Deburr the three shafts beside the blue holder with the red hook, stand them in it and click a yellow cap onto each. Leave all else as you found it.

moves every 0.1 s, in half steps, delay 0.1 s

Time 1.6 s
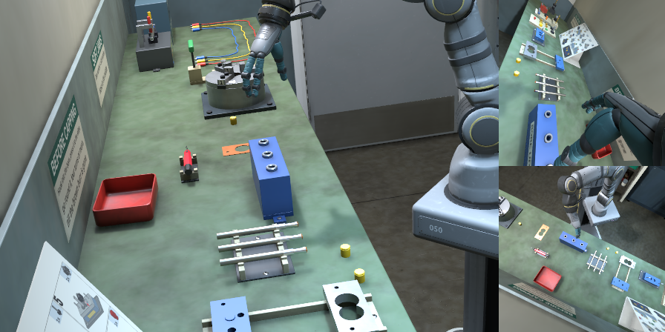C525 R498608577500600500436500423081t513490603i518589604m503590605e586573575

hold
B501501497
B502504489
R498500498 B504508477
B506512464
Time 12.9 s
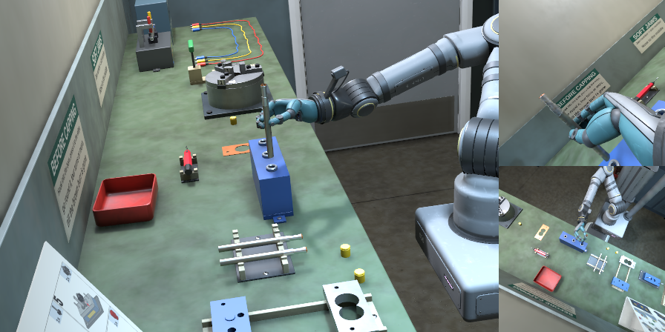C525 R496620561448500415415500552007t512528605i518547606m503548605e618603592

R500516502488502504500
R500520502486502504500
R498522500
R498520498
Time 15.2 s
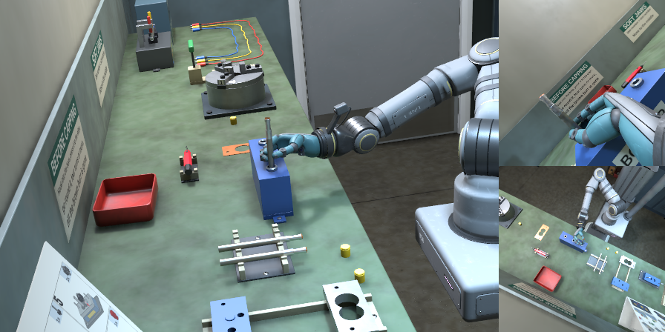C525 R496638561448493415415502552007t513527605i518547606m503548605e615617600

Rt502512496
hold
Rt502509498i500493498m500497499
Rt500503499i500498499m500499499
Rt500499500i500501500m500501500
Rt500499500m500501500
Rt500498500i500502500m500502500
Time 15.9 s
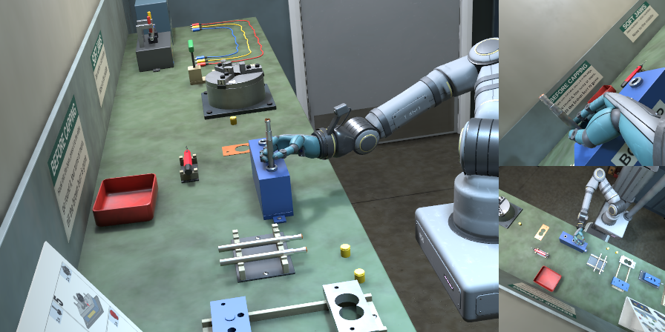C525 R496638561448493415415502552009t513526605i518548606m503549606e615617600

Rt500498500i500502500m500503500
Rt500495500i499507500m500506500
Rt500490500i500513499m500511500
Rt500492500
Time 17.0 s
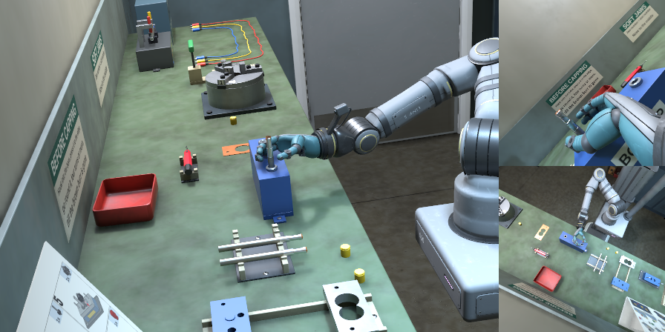C525 R496638561448493415415502552032t512516605i518562605m503561606e615617600

R513472522512488508500
R510462512526474515500
R498456490537460523500
R489454470549450530500
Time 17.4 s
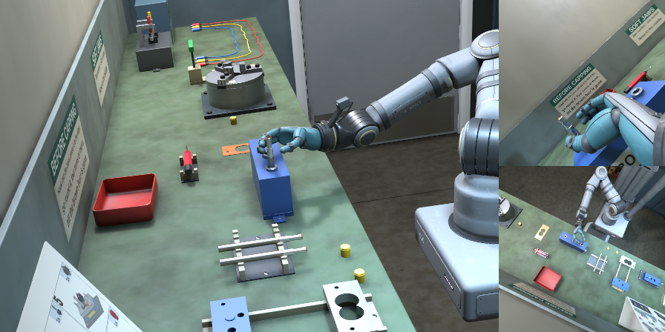C525 R498635564453496412412495547032t512516605i518562605m503561606e615611598

R483456457553446534500
R480462447555444534500
R478470441555444536500
R478476435555442534500
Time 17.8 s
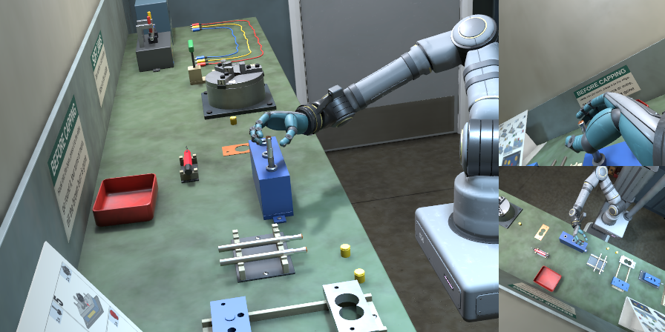C525 R497628557479517404406469515032t512516605i518562605m503561606e603603596

R478482433557442536500
R478486429557444534500
R478490427557444536500
R478494425555444536500
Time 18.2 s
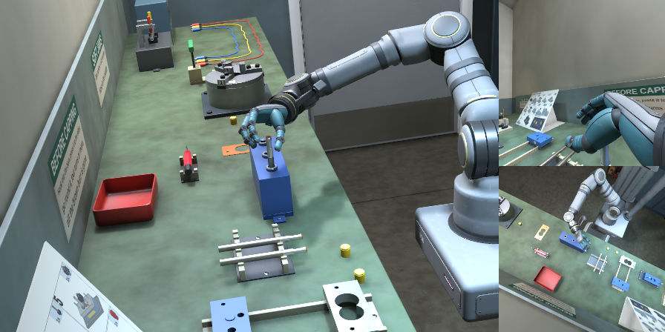C525 R494626547504546411416453472032t512516605i518562605m503561606e588599594

R478498423555444536500
R480506423555444534500
R482514425555444534500
R484528429557444534500
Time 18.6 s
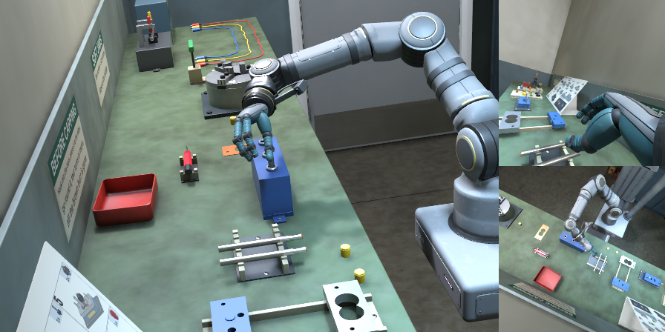C525 R491626535517573434442453433032t512516605i518562605m503561606e573597587

R484542433557444536500
R488562438557444536500
R490576442555444536500
R492588450551448532500
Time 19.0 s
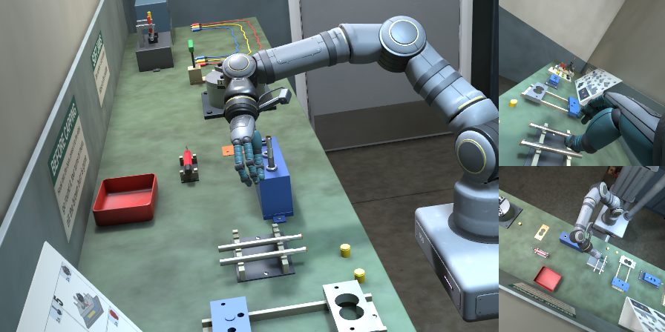C525 R489633525516593467477472407032t512516605i518562605m503561606e561595578

R493590458545456529500
R495582470531468521500
R499568482520480513500
R500544492
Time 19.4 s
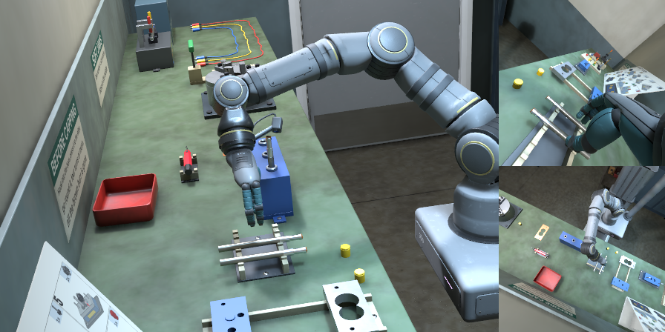C525 R487648518505600496506496400032t512516605i518562605m503561606e554595570

hold
hold
hold
hold
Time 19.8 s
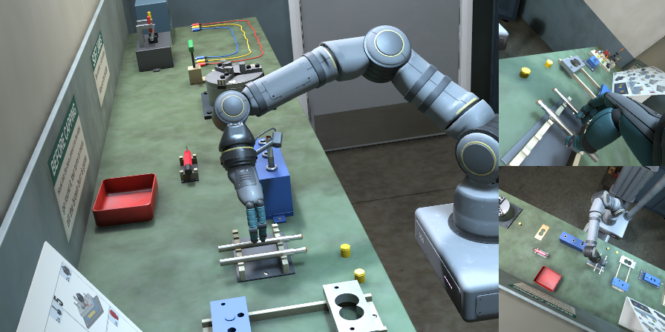C525 R487654517503600500510500401032t512516605i518562605m503561606e553596569

R500512500t500507500i500494500m500494500
R498526500
R498534500t500507500i500494500m500494500
R498530502t500505500i500494500m500494500
R500520500t500505500i500494500m500494500
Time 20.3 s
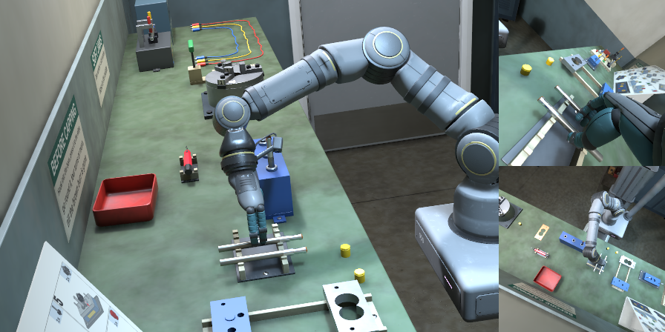C525 R487657517503600500510500400020t513523605i518556606m503556606e552597570

Rt500505500i500494500m500494500
Rt500506500i500494500m500494500
Ri500494500m500494500
Rt500504499i500497499m501498499
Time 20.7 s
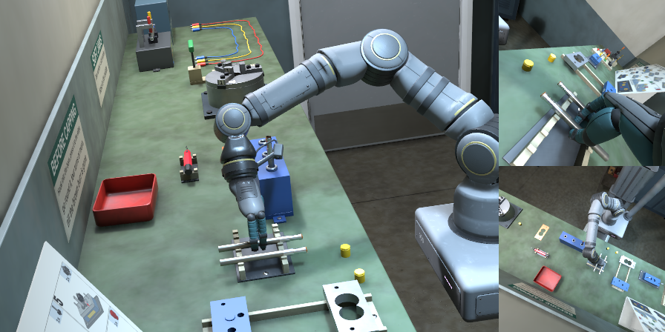C525 R487660517503600500510500400009t513528605i518549606m503549606e552598570

R500500502t501508497i500496498m501497498
Rt501513495i500494497m501497497
Rt501513495i499493497m500496497
Rt501512496
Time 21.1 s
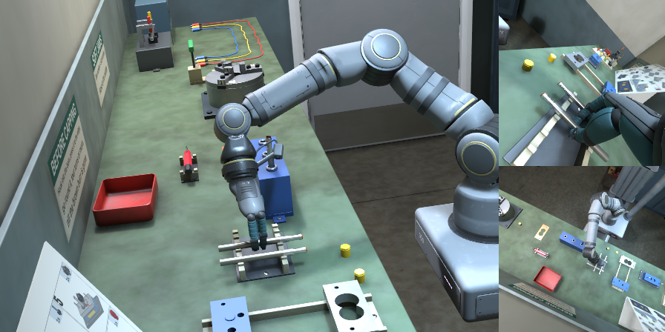C525 R487660517503600500510500400007t513528605i518548606m504549606e552598570

Rm500495498
R500484504498502500500
R500458510494506498500
R501432526484518492500
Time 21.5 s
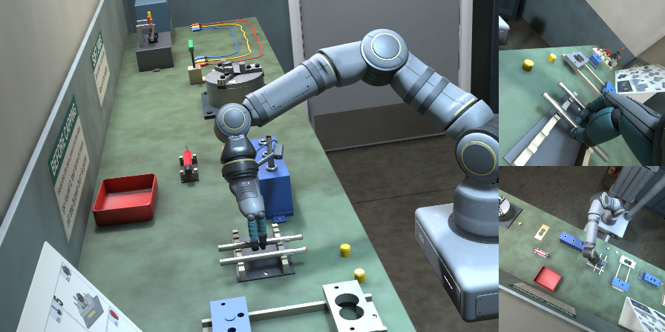C525 R487660517503600500510500400007t513529604i517548605m503549606e552598570

R502418548471534481500
R504414570457548473500
R507412584447556466500
R509414590441560464500
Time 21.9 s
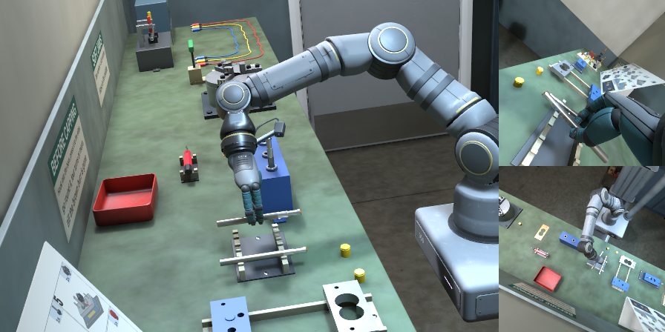C525 R488648523510598486493486401007t513529604i517548605m503549606e557596574

R509414592439562464500
R509416592439564464500e576508560
R511418592439564464500
R513420590439564464500
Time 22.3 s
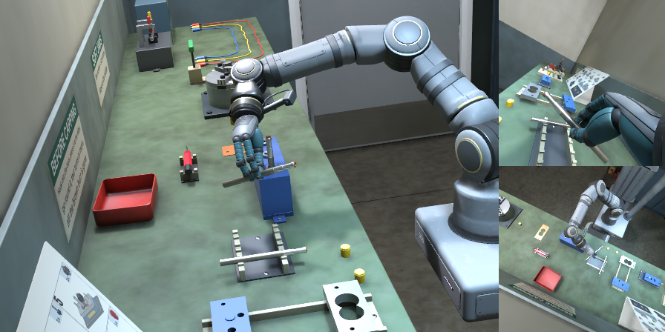C525 R489633537517584449455461420007t513529604i517548605m503548606e568597585

R513420590441564464500
R513426588441564464500
R513434586441562464500
R515450583439562464500
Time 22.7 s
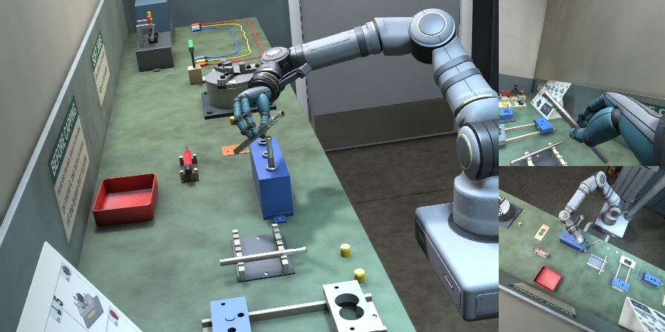C525 R491619551507559420423452458007t513529604i517548605m503548605e583596591

R514468578439562464500
R516490575439564464500
R514510570441564464500
R514526564443562464500
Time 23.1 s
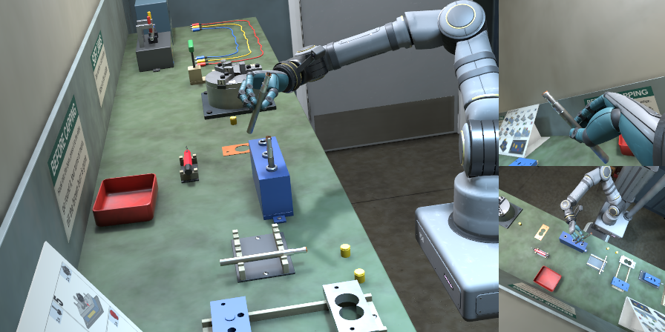C525 R493611564484529405407464505007t513529604i517548605m503548605e598594590

R512536556447556466500
R511542544455546473500
R507544532467534479500
R505538520480522487500
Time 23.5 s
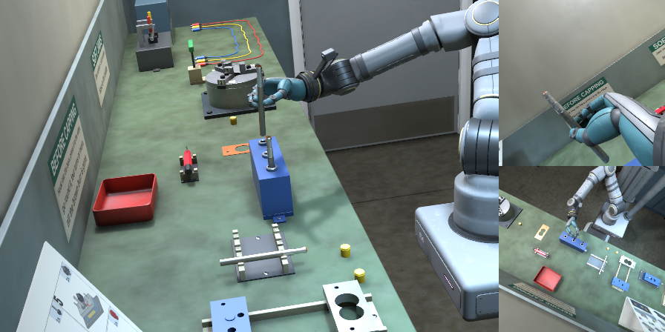C525 R494615574456505410410490543007t513529604i517548605m503548605e610594588

R502524510490512492500
hold
hold
hold
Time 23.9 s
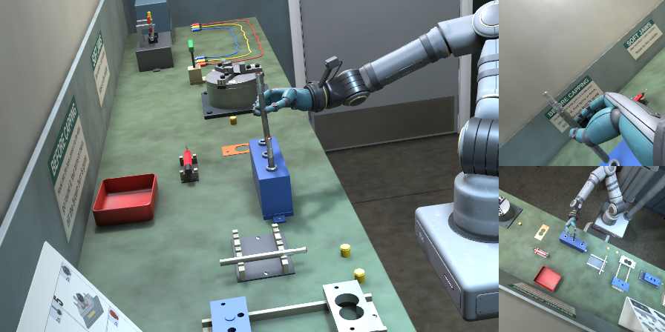C525 R494620577447500415415500553007t513529604i517548605m503548605e613595589

R498508500500500508500
R500516500500500512500
R500522500498500514500
R500520500
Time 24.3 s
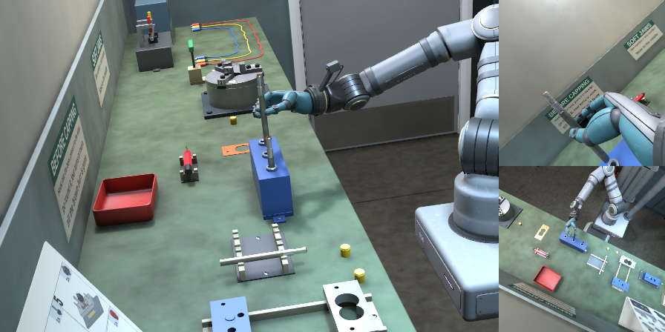C525 R494622577447498415415497553007t513529604i517548605m503548605e613598591

R498520498
R498520498500500502500
R498518500
R498516500
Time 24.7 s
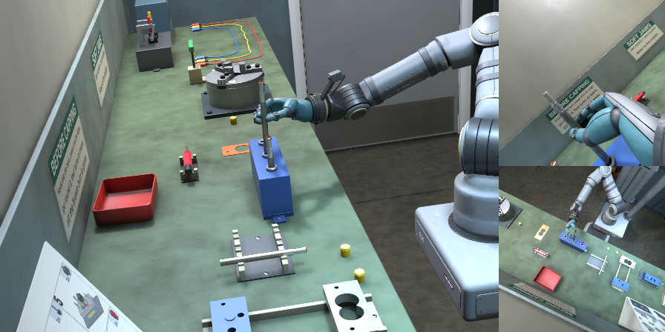C525 R494625577448495415415494553007t513529604i517548605m503548605e613603594

hold
hold
hold
hold
R500514500
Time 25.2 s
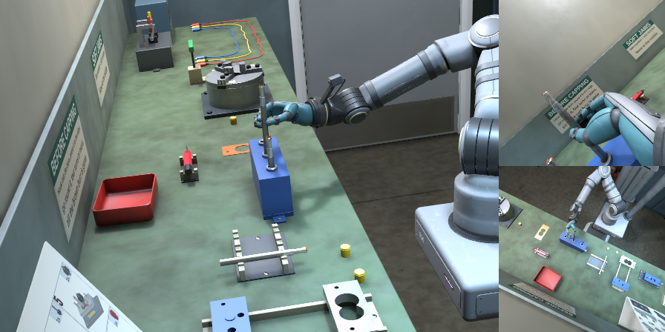C525 R494627577448495415415494553007t513529604i517548605m503548605e613604595

R500530500500498500500
R500546500
R498552500
R500552500
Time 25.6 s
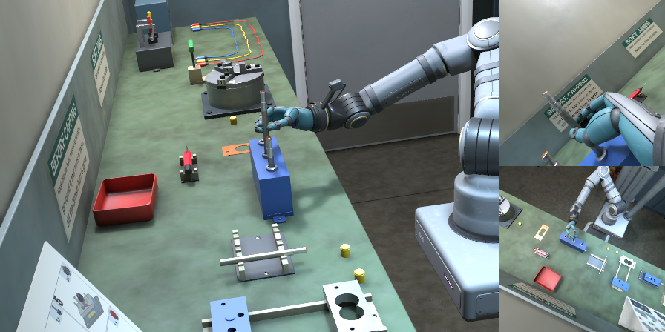C525 R495630577448495415415494552007t513529604i517548605m503548605e613606596

R500546498500500498500
R500530500
hold
R500504500
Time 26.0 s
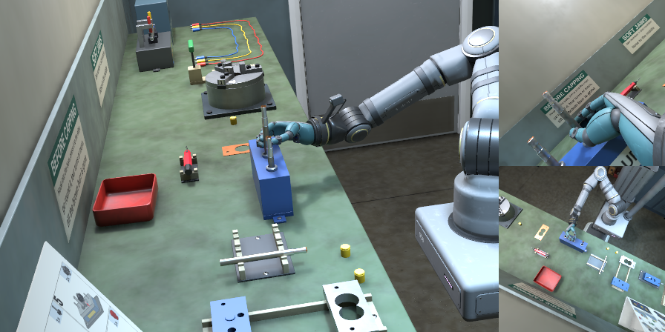C525 R494638577448495415415495552007t513529604i517549606m503549606e611611599

hold
hold
Rt500505499i500496499m500498499
Rt501500500i500499500m500499500
Rt500499500i500501500m500501500
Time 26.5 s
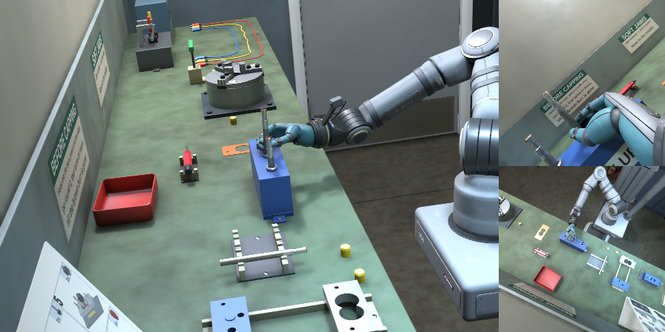C525 R494639577448495415415495552008t513529605i517549606m503549606e611611599

R500498500t500498500i500501500m500502500
Rt500498500i500502500
Rt500497500i500503500m500503500
Rt500492500i500508499m500509499
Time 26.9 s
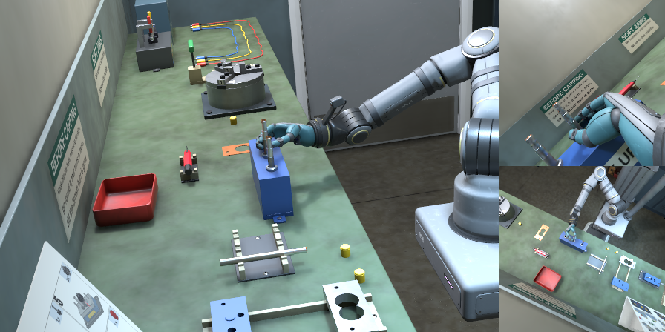C525 R495639577448495415415495552013t513527605i517552606m503551606e611611599

Rt500491500i500510499m500510499
hold
Ri500504500
hold
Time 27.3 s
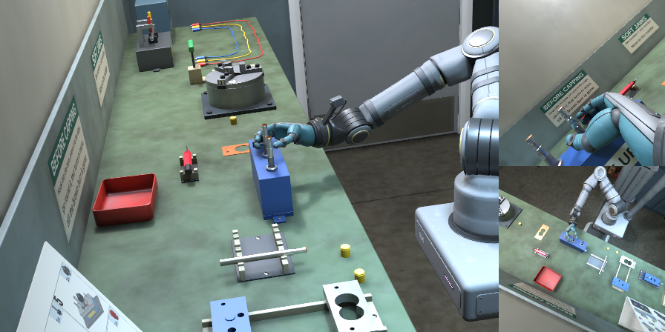C525 R495639577448495415415495552031t513518605i517562605m503561605e611611599

hold
hold
hold
R504490506502498502500
R513476518506494504500
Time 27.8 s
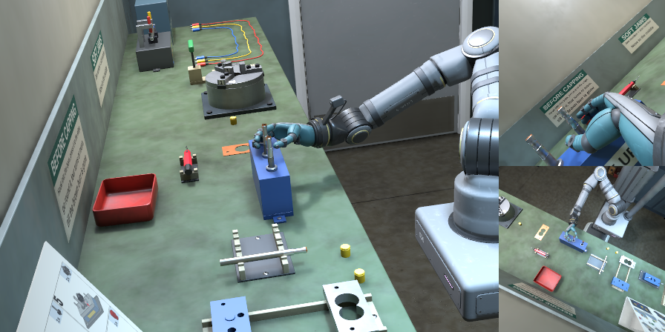C525 R495639577448495415415495552032t513517605i517562605m503562605e611611599

R514458514516484508500
R506442490529470517500
R495430460543458525500
R486424438551448530500
